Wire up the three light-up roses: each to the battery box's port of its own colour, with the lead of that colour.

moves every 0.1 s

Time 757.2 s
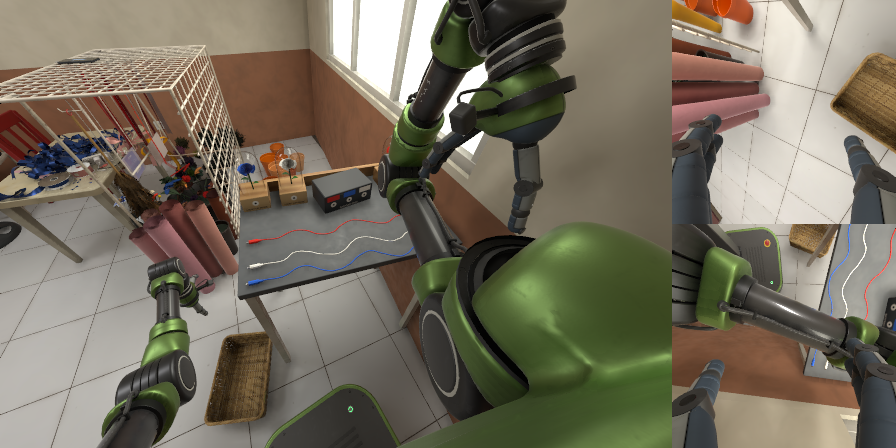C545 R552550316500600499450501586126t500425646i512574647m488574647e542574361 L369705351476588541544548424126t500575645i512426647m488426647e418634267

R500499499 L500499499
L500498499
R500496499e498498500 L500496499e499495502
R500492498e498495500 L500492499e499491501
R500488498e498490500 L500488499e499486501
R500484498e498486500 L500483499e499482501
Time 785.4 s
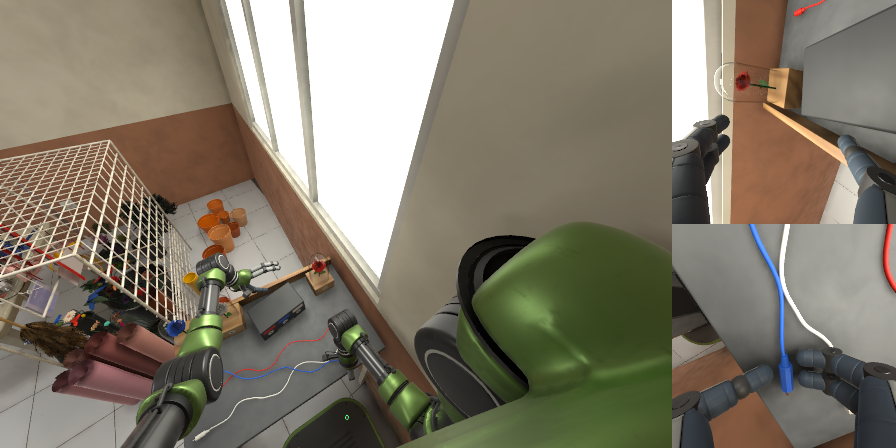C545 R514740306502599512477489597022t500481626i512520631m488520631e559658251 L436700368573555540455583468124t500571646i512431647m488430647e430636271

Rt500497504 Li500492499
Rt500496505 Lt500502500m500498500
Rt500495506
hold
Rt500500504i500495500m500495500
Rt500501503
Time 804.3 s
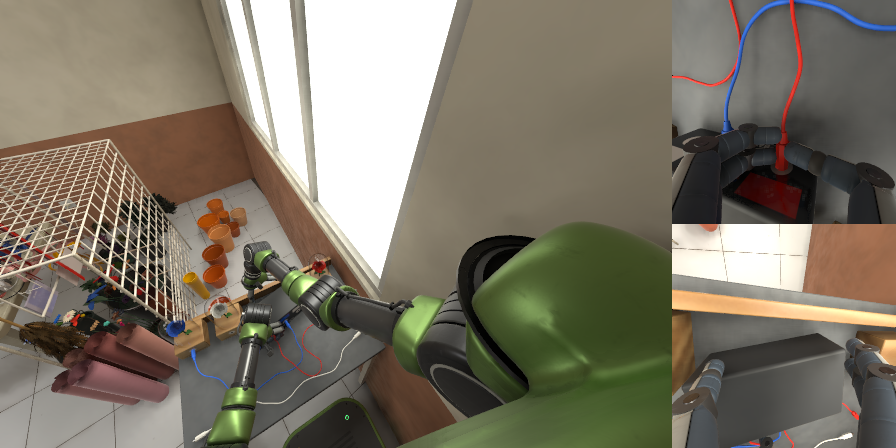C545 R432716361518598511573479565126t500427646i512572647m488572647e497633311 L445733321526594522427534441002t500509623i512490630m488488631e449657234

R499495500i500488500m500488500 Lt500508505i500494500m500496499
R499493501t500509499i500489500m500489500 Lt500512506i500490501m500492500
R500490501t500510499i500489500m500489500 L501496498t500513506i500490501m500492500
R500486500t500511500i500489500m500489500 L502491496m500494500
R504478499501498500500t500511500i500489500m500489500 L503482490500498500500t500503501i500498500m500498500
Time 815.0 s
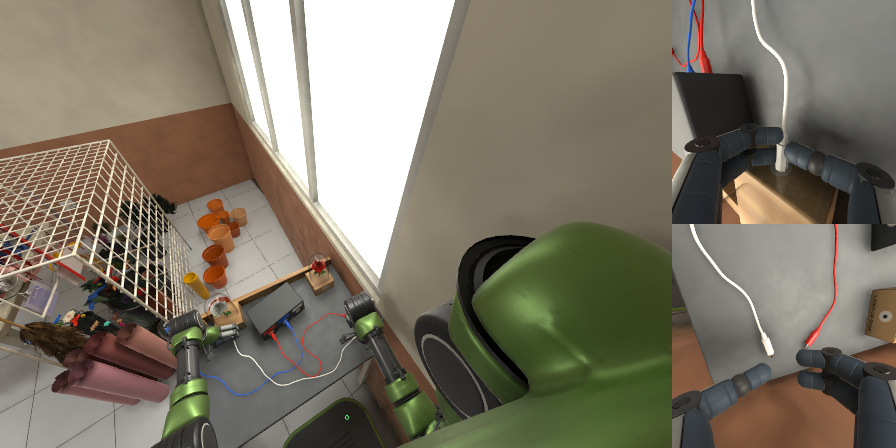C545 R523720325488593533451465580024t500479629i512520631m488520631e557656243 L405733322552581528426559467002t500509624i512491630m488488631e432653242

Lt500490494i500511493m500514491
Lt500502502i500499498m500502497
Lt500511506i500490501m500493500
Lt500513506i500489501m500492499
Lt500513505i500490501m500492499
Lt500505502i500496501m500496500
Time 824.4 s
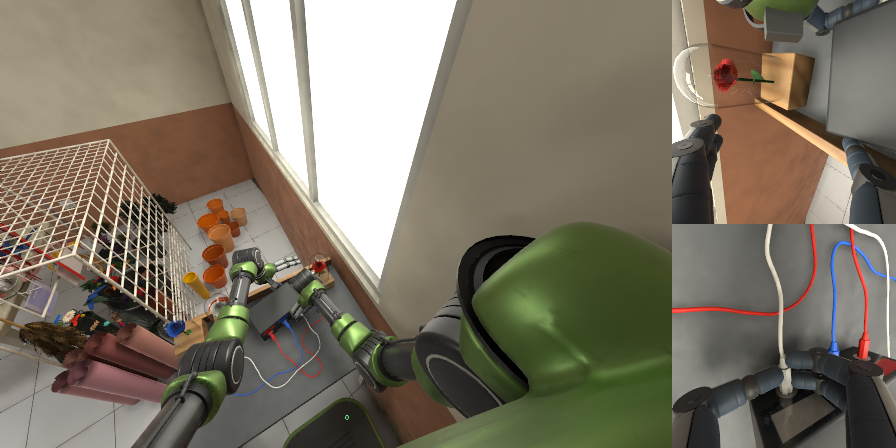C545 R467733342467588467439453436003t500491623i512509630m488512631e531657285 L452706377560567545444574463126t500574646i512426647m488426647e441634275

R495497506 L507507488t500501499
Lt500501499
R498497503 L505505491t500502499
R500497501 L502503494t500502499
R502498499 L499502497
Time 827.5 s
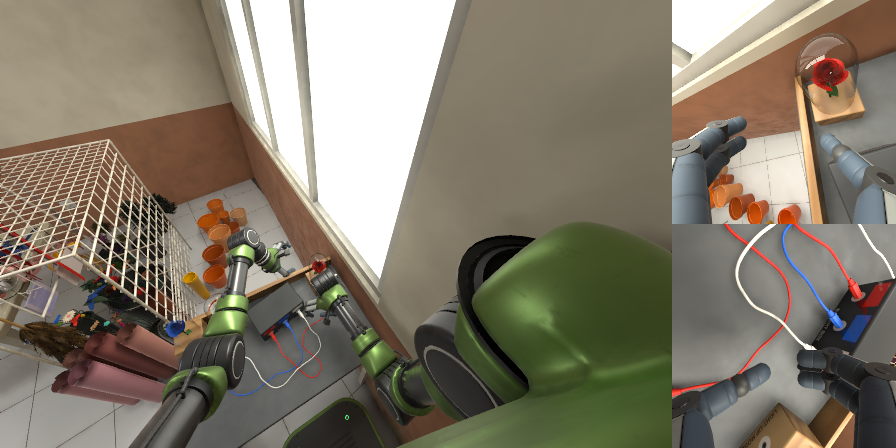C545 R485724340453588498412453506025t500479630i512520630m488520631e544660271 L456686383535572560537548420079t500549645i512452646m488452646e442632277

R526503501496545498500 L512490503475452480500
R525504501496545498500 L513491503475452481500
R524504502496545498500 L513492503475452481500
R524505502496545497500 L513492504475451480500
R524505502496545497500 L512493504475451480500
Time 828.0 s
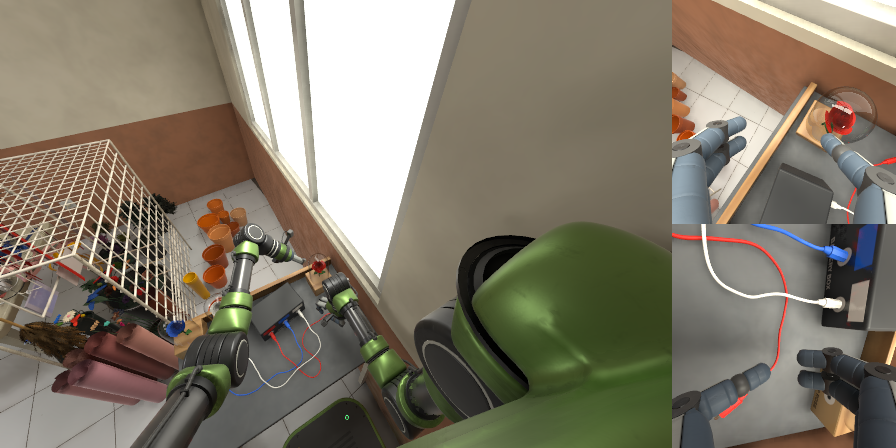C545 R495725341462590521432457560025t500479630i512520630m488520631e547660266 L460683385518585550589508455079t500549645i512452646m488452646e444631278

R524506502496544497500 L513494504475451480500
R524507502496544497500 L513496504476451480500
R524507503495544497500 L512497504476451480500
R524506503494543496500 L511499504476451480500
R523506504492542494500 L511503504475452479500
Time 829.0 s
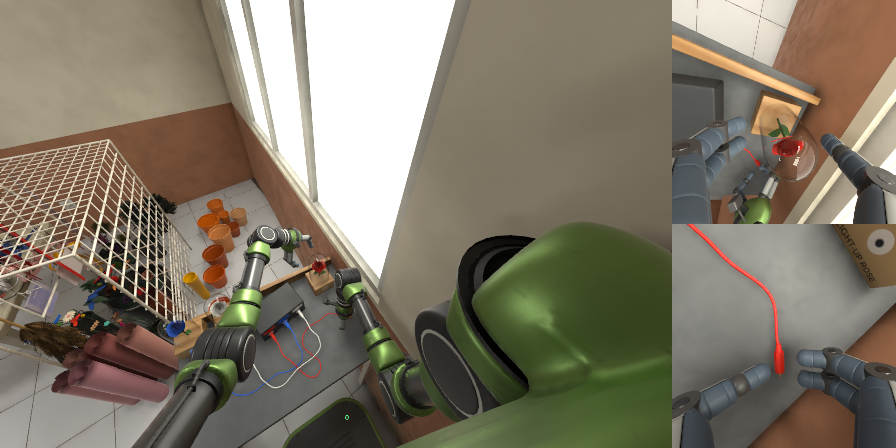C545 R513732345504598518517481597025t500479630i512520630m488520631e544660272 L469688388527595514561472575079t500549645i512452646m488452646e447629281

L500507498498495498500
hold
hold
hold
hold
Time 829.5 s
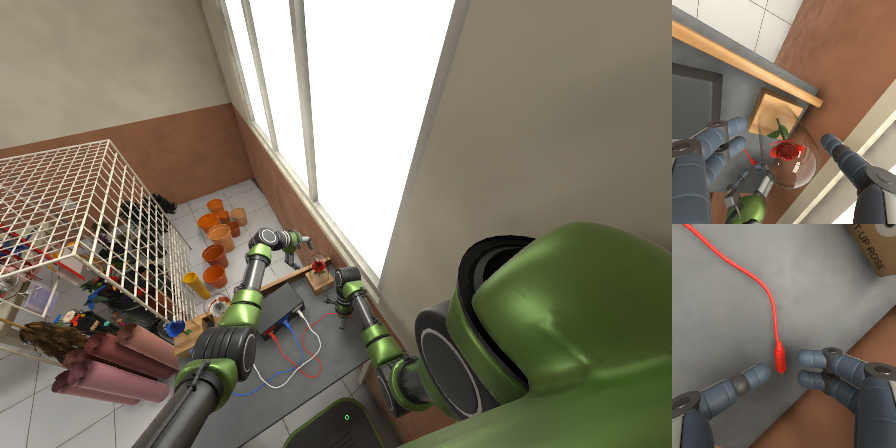C545 R513733345506599516520484597025t500479630i512520630m488520631e543660274 L469690388528595513557473578079t500549645i512452646m488452646e447629281

hold
hold
hold
R499500498
hold
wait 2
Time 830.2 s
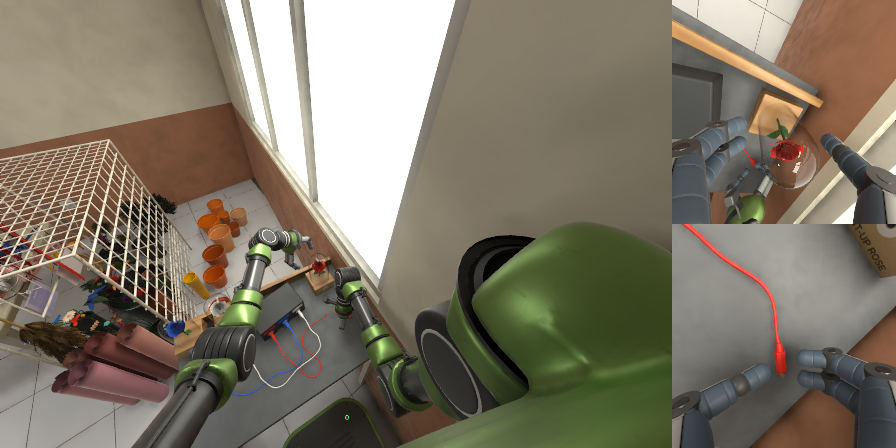C545 R513733345506599516520483597025t500479630i512520630m488520631e543660274 L469690388528595513557473578079t500549645i512452646m488452646e447629281

R499506499497502499500
R499513500495503499500
R499517500
R499518500
R499516499
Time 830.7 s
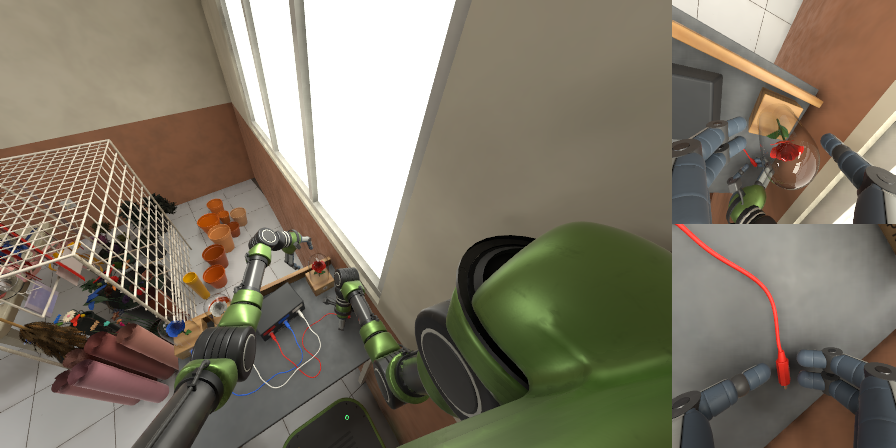C545 R513738345508599511522488597025t500479630i512520630m488520631e542659277 L469690388528595513557473578079t500549645i512452646m488452646e447629281

R499513499
R500508499
hold
R500505500
Rt500497504
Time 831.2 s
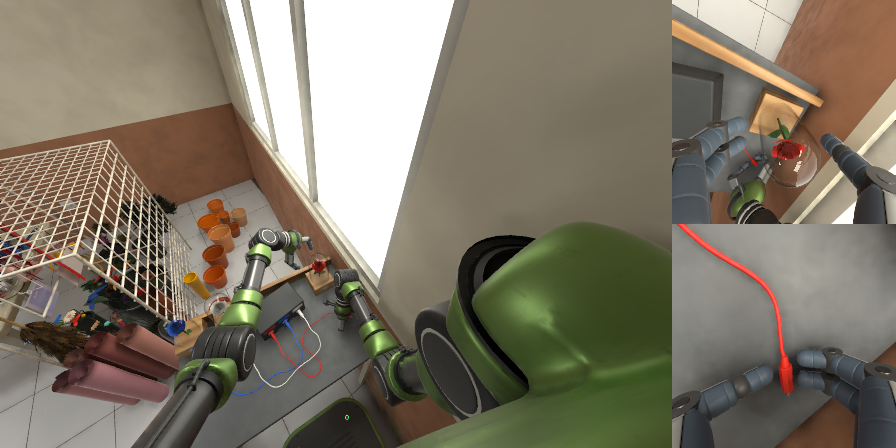C545 R513740345507599510522488597022t500481627i512520630m488520631e542659279 L469690388528595513557473578079t500549645i512452646m488452646e447629282

hold
Rt500496505
Rt500501503i500495500m500495500
Rt500502503
Rt500502502m500495500
Rt500502502i500495500m500495499
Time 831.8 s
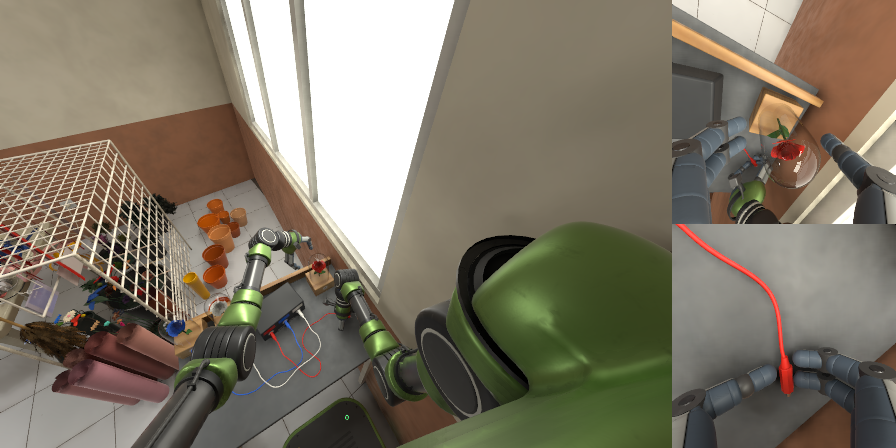C545 R513740345507599510522488597014t500485627i512516630m488516631e542659279 L469690388528595513557473578079t500549645i512452646m488452646e447629282

R501504500t500502503i500495501m500495500
Ri500495500m500495500 L500499499
Rt500496503i500495500m500501500
Rt500501500i500497498m500496498
Rt500510494i500490494m500489493
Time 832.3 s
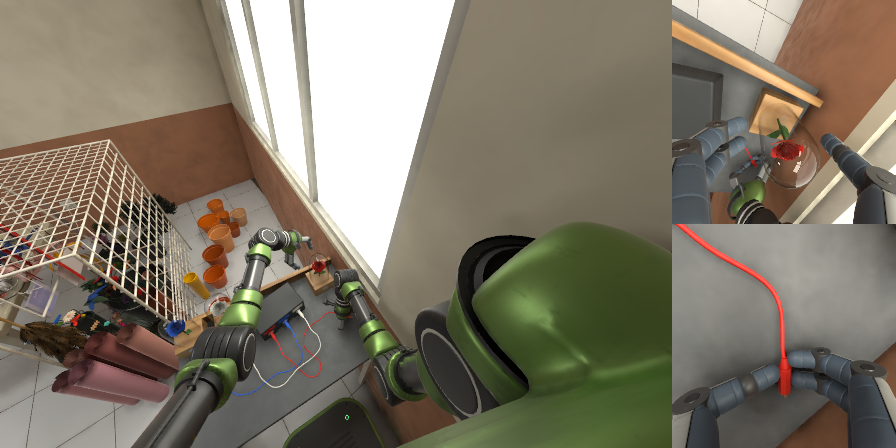C545 R513740345507599511522488597008t500488627i512511631m488513631e542659279 L469690388528595513557473578079t500549645i512452646m488452646e447629282

Rt500518487i500485490m500482489
R500497498503500500500t500519485i500482488m500481487
R498486497508499502500t500518487m500481488
R495476496517494505500t500516489
R491470496529487509500
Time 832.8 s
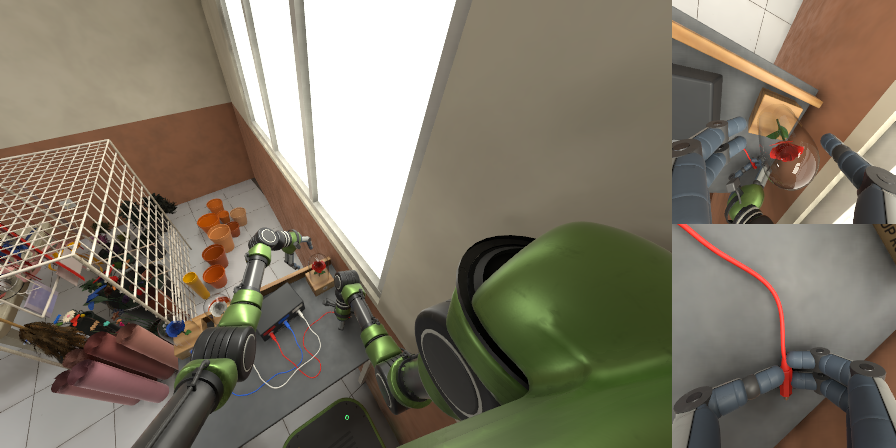C546 R512738345505598518521481596003t500492623i512510630m488512630e544660273 L469690388528595513557473578079t500549645i512452646m488452646e447629280

R489467496532476511500
R489462498528464510500
R489460502520455507500
R491462505511449502500
R492466507506446498500
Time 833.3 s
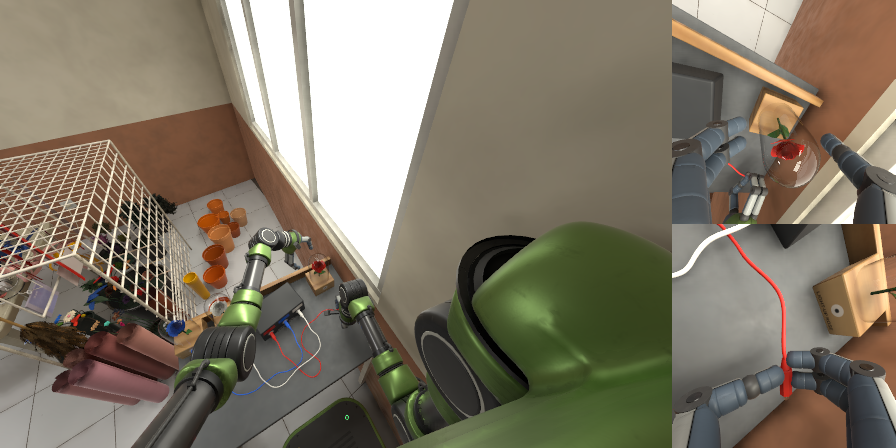C545 R507723347476586545481451585003t500492623i512510630m488512630e550659257 L468690388528595513557473578079t500549645i512452646m488452646e447629282

R494469507504445496500
R494471506505445495500
R494472506506445495500
R494473506506445495500
R493474508506445495500
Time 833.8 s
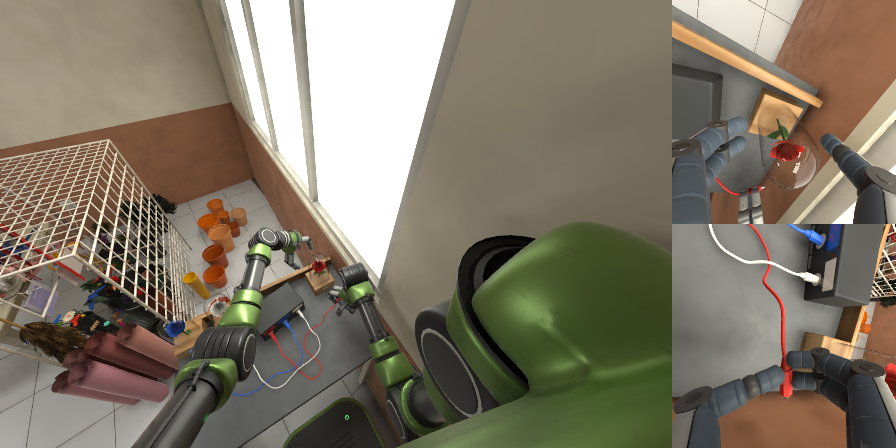C545 R504712349454586523426449544003t500492623i512510630m488512630e547660263 L469690388528595513557473578079t500549645i512452646m488452646e447629281

R493475510505444495500
R492477511505444494500
R492478514505445495500
R491480518504446497500
R491484522503453499500
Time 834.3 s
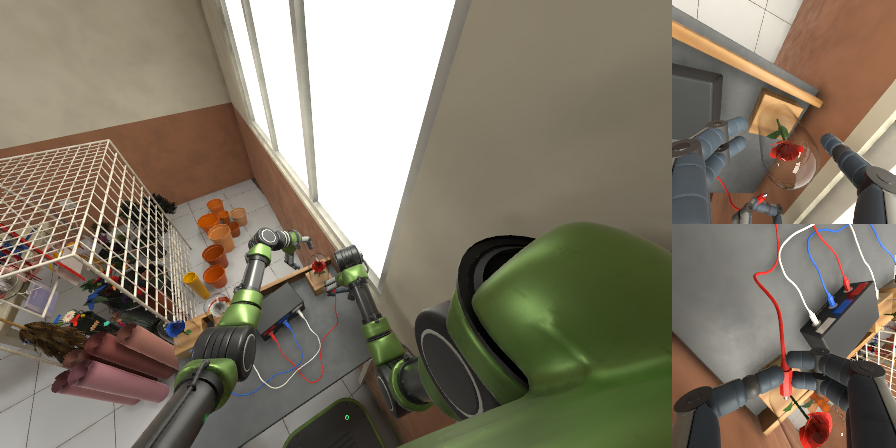C545 R501703354453588491415453476003t500492623i512510630m488512630e543660275 L469690388528595513557473578079t500549645i512452646m488452646e447629281

R489492526502464500500
R490497523501477500500
R493500515501488500500
hold
hold
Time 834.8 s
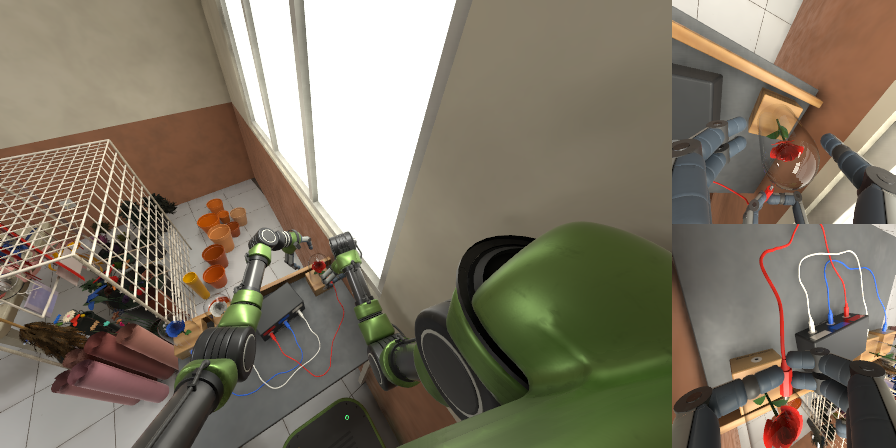C545 R498701361459588477428453449003t500492623i512510630m488512630e539658285 L469690388528595513557473578079t500549645i512452646m488452646e447629280

hold
hold
R500499499500500500500
hold
hold
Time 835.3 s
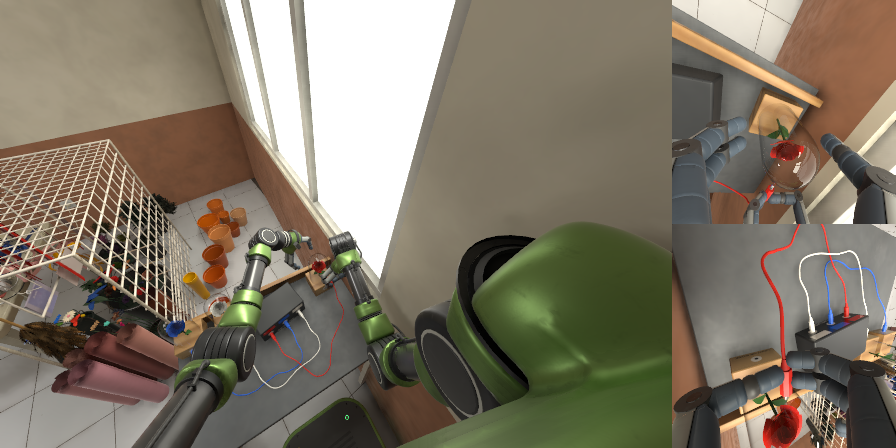C545 R498701362459588477428453449003t500492623i512510630m488512630e539658285 L469690388528595513557473578079t500549645i512452646m488452646e447629281

hold
R500501498 L500501498
R500507498e499507502 L500507498e499506502
R499515498e499516502 L500515498e499515502
R499524499e499524502 L500523498e499523502
R499531499e499527502 L499530499e499525502
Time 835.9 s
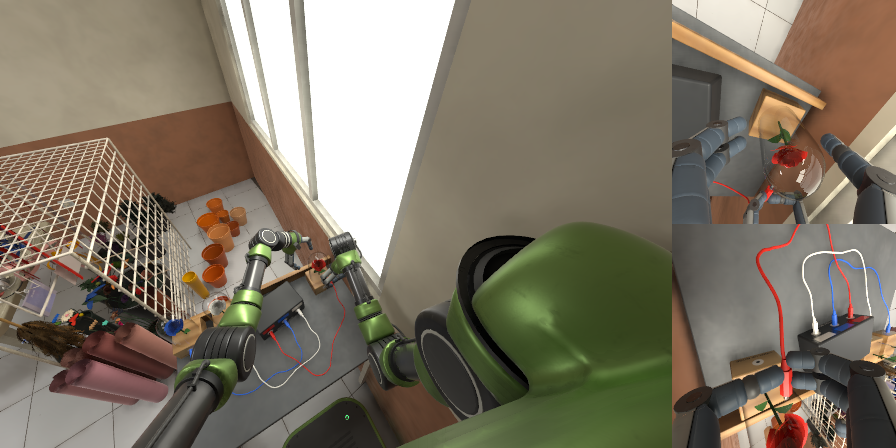C545 R498701362459588477428453449003t500492623i512510630m488512630e539658286 L469691388528595513557473578079t500549645i512452646m488452646e447629281

R500532499e499528502 L499532499e499525503
R500532499e499528501 L499532498e499525503
R500529499e499527502 L500529498e499526502
R500527499e499527502 L500527498e500526502
R500525499e499527502 L500525498e500526501
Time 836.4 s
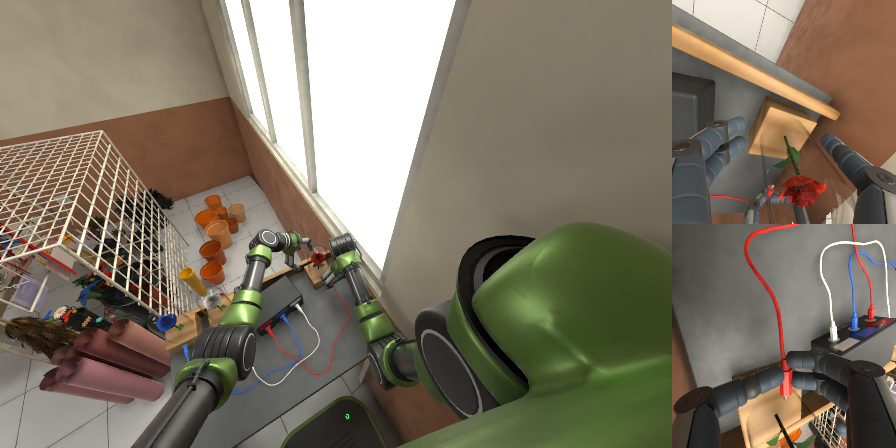C545 R498703362459588477428453449003t500492623i512510630m488512630e539658285 L469692388528595513557473578079t500549645i512452646m488452646e447629281

R500526499e499527502 L500525498e499526502
R499525499e499527502 L500525498e499526502
R499526499e499527502 L499526498e499526502
R499525498e499527502 L499525498e499526502
R500521498e499527502 L499521499e499527501
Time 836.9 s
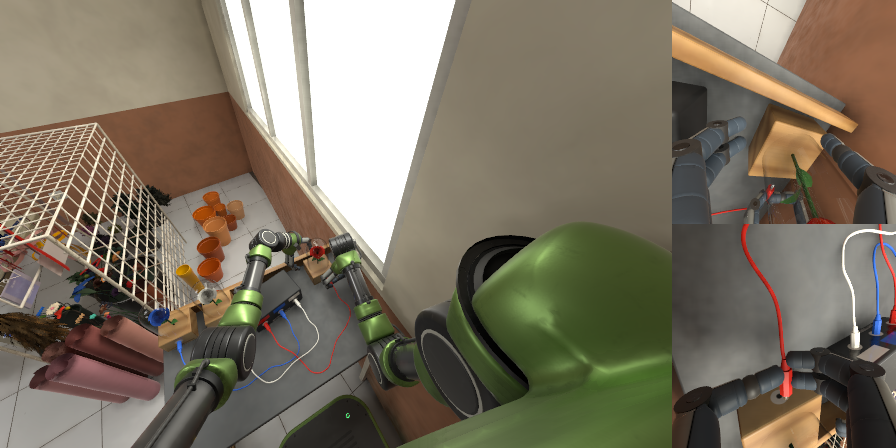C545 R498703362459588477428453449003t500492623i512510630m488512630e539658285 L469692388528595513557473578079t500549645i512452646m488452646e447629281

R500514498e499521503 L500514499e500521501
hold
hold
R500500499
hold
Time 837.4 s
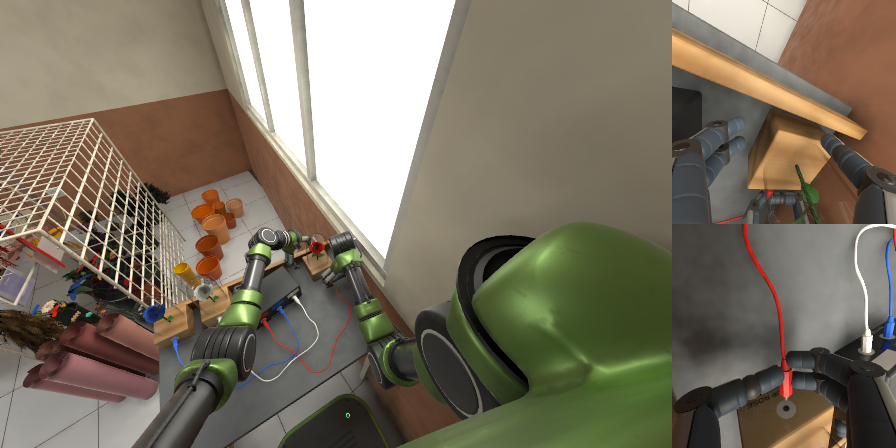C545 R498701362459588477428453449003t500492623i512510630m488512630e539658286 L469690388528595513557473578079t500549645i512452646m488452646e447629281

hold
R499500499 L500500498
R497501502499499499500 L500504497
R495501505 L500509496501500500500
R494501507499498499500 L501513496
R494500507 L501513496
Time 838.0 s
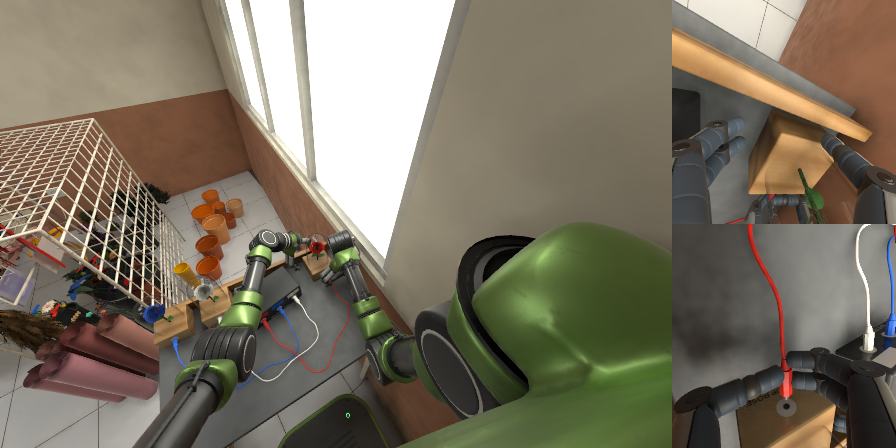C545 R496701363460588476428453448003t500492623i512510630m488512630e538657288 L469693387528595514557472577079t500549645i512452646m488452646e447629280

R495500506 L502509495
R496499506500500500500 L502505495
R496499505 L503502494
R496499505 L503502493
R495499506 L504502492500501500500
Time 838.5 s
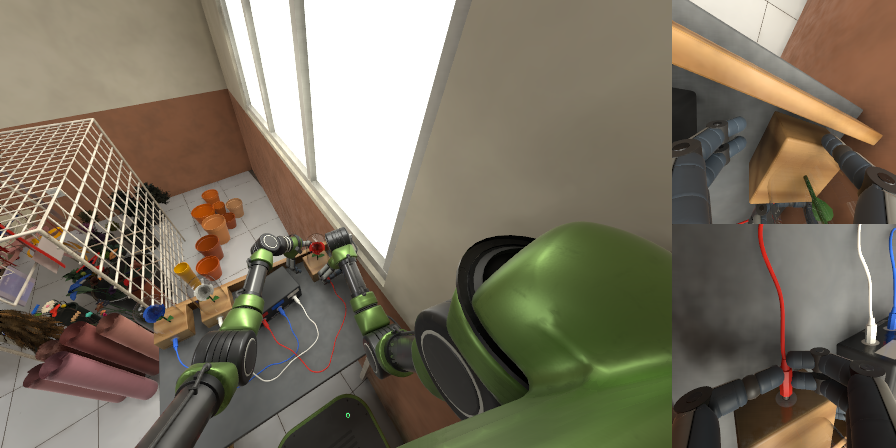C545 R495701366460588475429453448003t500492623i512510630m488512630e536656291 L470695386528595514556472578081t500550645i512452646m488452646e448631279

R495498507 L504503491
R495498508 L505503491
R495497508 L506504490t500495500
R494497508 L507504489
R494497508 L507504488t500490501
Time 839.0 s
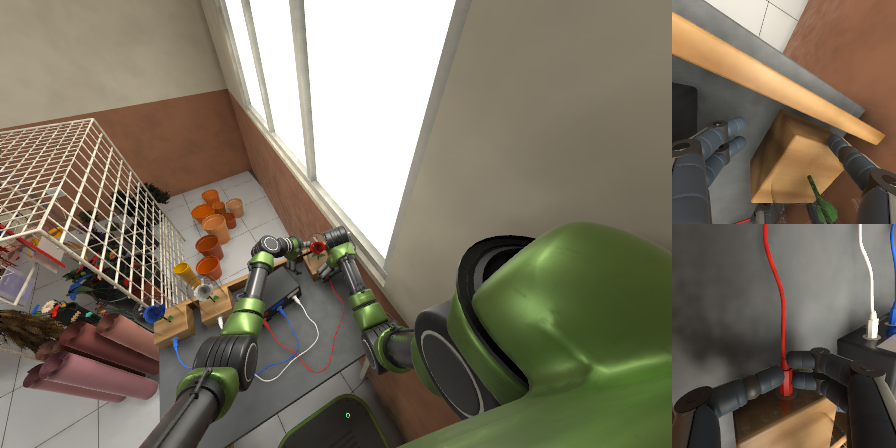C545 R494702367460588475429453448003t500492623i512510630m488512631e535656293 L470696385527595515555472578087t500556645i512452646m488452646e448633277

R495497507 Lt500489501
Lt500487501
R498497503 L505504493t500485501
R500497501 L503502496t500483501
R501497498 L501500500t500482501
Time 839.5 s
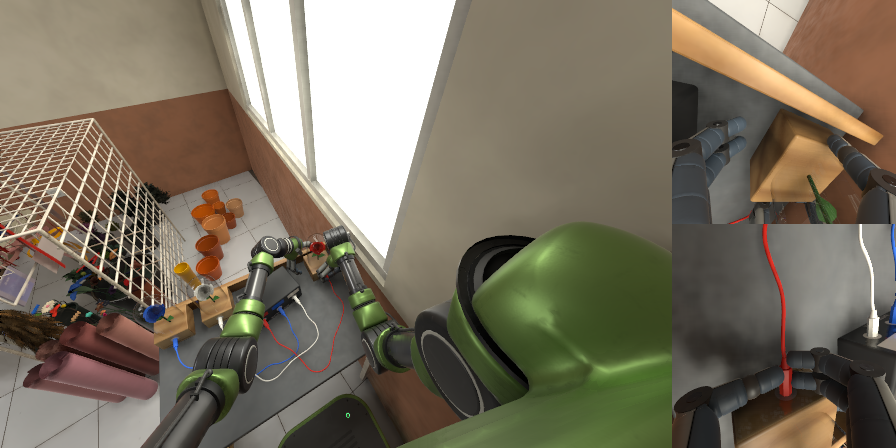C545 R494702367460588475428453448003t500492623i512510630m488512631e535656293 L470695385528595516554471579085t500554645i512452646m488452646e448633277

R502498497 L499498502t500483501
hold
hold
L499499498t500495500
Lt500498500
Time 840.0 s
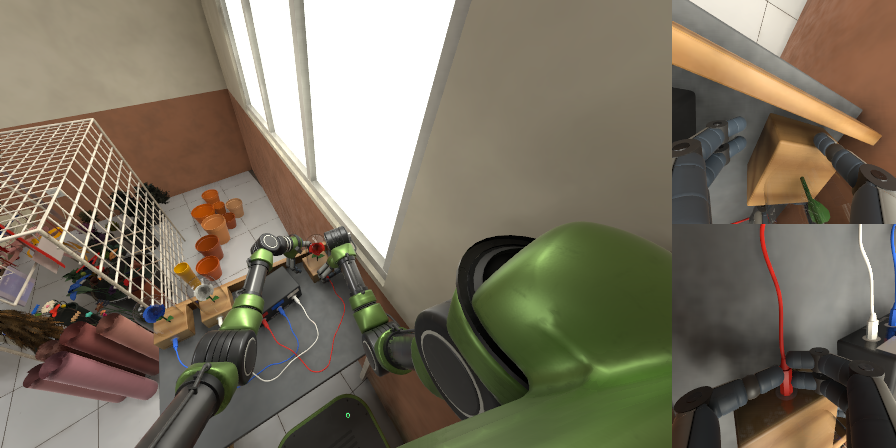C545 R494702367460588475429453448003t500491624i512510630m488512631e536656292 L469695386528595514556472578072t500541646i512452646m488452646e448630280

Lt500500499
Lt500502500
Rt500514491i500485490m500482488 L500499498t500503500
Rt500503498i500497496m500494494 L499498499t500503500
R500498499t500488504i500510500m500508498 L499497500t500504500
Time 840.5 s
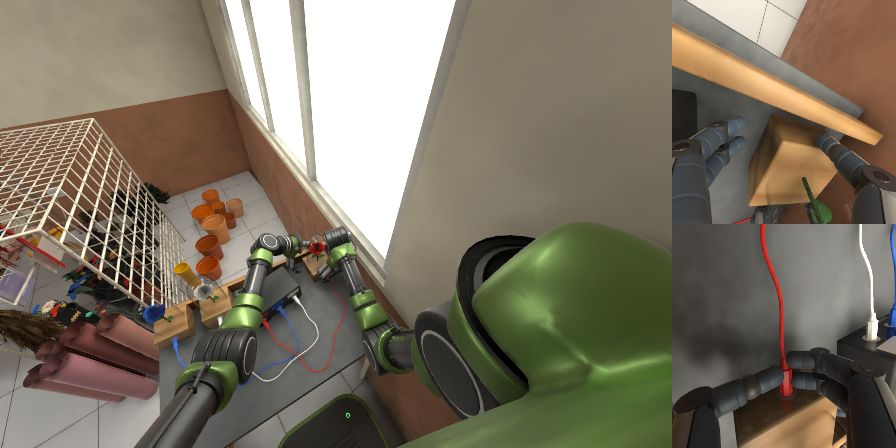C545 R494701367460588475429453448004t500491624i512511630m488513631e536656292 L469695386528595514557472577075t500545646i512452646m488452646e448630280

Rt500483506i500515501m500513500 L498494501t500504500
R500497498t500481506i500516502m500514501 L498491501t500504500
R501494496t500490503i500509501m500508501 L498488501
R503487493i500503500 L498481501
R505478489t500501500 L498471501
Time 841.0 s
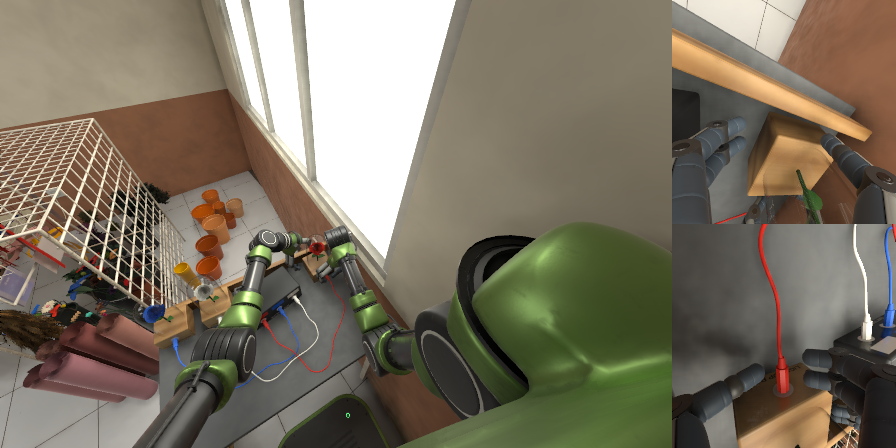C545 R495699366460588475429453448036t500473630i512525631m488525631e536656291 L469691387528595514557472577079t500549646i512452646m488452646e447629280

R506471482502500500500 L497455503500499500500
R506468473503499500500 L495439506500498499500
R506471465505499500500 L496427503
R505478459505499502500 L500420496
R504484457504499503500 L507419485
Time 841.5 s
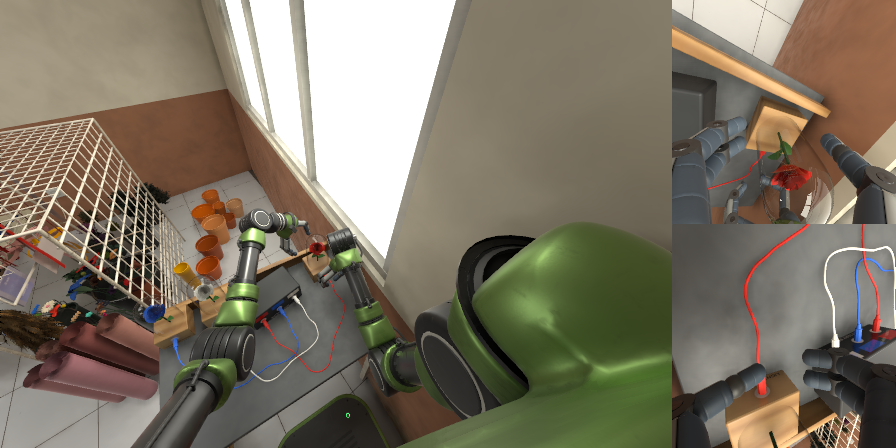C545 R497688355459589480429455445035t500474630i512525630m488525631e539658283 L468665389528595514556471578080t500549646i512452646m488452646e447629281

R502487455 L512421477500501500500
R501488459499499501500 L514431473
R500489466497500499500 L513444475
R500491476 L510461482
L505478489499501500500
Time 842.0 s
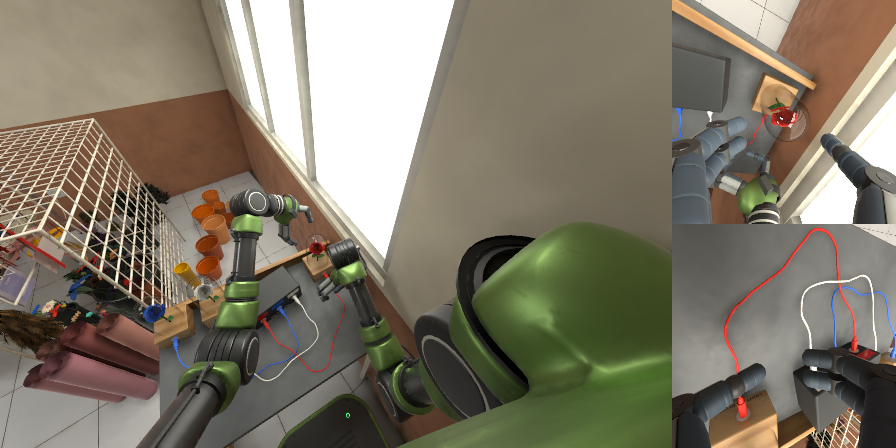C545 R498684341459589479430455445035t500474630i512525630m488525631e543660272 L473642380528595514556471577080t500549646i512452646m488452646e449630280

L502490495
R500499498499500500500
hold
hold
hold
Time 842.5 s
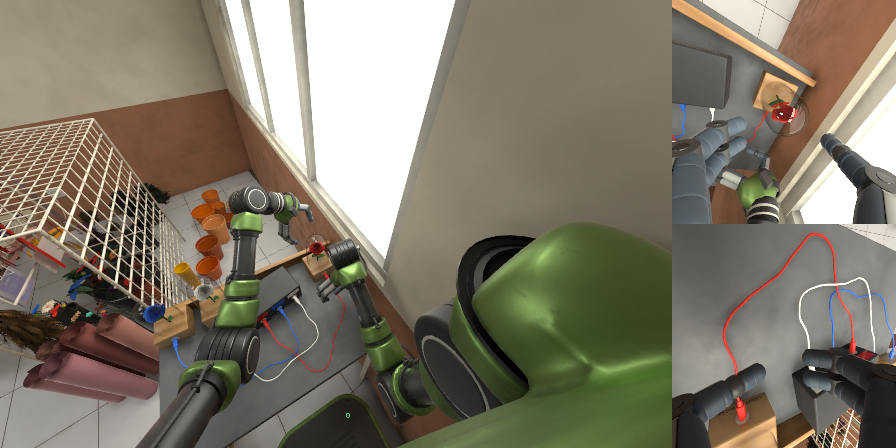C545 R498684340459589478430454446035t500474630i512525630m488525631e544660272 L473640380528595513557472577080t500549646i512452646m488452646e449630280

hold
hold
hold
hold
hold
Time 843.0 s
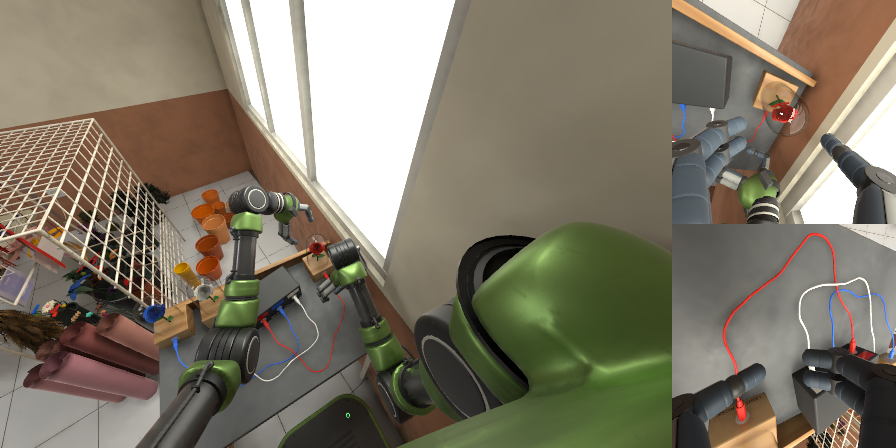C545 R498684340459589478430454446035t500474630i512525630m488525631e544660272 L473640380528595513557472577080t500549646i512452646m488452646e449630280

done
